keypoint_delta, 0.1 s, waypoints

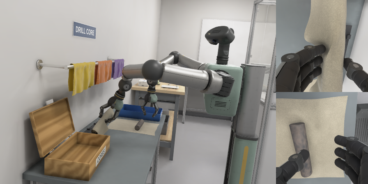R 113 438 1651, 0 100 0, 98 0 -21, 44, tips 0 -32 145, 23 30 147, 0 30 147, -23 30 146. L -149 416 1372, -39 92 8, -90 -40 16, 34, tips 0 45 145, 23 -3 146, 0 -6 149, -23 -5 148. Base. Camera 534, 1 17 98, 100 -7 0

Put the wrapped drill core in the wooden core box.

R501500500494500502503500500t500500500i500500500m500500500r500500500 L501498500529514495468487506t500468494i500513493m500519490r500518491 B499501500
